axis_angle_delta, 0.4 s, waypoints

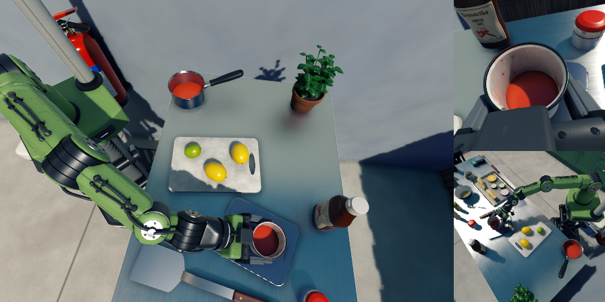R 708 259 74, 62 59 -52, 70 -72 0, 83. Camera 644 154 659, -31 31 -90, 66 75 3

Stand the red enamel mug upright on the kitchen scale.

position: 0.1 0.1 -1.7; rotation: -0.35 -0.82 0.46 0.2; gripper: 9.4
